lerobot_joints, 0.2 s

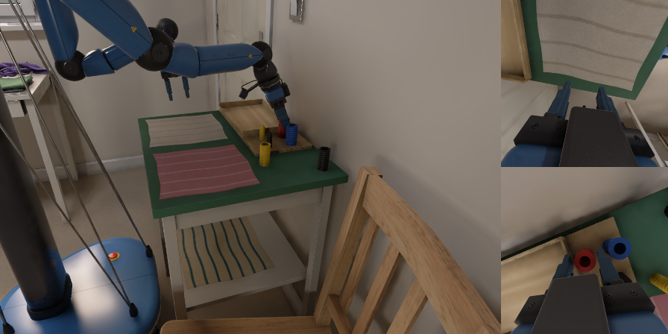R joints -16 37 52 -11 -70 30, 703 -75 865, 37 -8 -93, -21 -98 1, 48. L joints 1 -4 118 0 -109 -93, 415 223 890, 9 0 -100, -100 3 -9, 50. Torso joints 718. Base. Camera 259 -992 1251, 30 82 -48, 94 -33 1
{"right_j1.pos": -16.5, "right_j2.pos": 36.7, "right_j3.pos": 52.4, "right_j4.pos": -11.4, "right_j5.pos": -69.8, "right_j6.pos": 30.3, "right_grip.pos": 51, "left_j1.pos": 1.5, "left_j2.pos": -4.3, "left_j3.pos": 118.2, "left_j4.pos": 0.4, "left_j5.pos": -108.7, "left_j6.pos": -92.8, "left_grip.pos": 53, "t1.pos": 718.3, "forward.pos": 0.0, "left.pos": 0.0, "turn_left.pos": 0.0}

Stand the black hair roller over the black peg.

{"right_j1.pos": -15.4, "right_j2.pos": 35.7, "right_j3.pos": 60.9, "right_j4.pos": -10.4, "right_j5.pos": -76.7, "right_j6.pos": 27.3, "right_grip.pos": 51, "left_j1.pos": 1.4, "left_j2.pos": -4.3, "left_j3.pos": 118.2, "left_j4.pos": 0.3, "left_j5.pos": -108.8, "left_j6.pos": -92.8, "left_grip.pos": 53, "t1.pos": 718.4, "forward.pos": 0.1, "left.pos": 0.0, "turn_left.pos": 0.0}
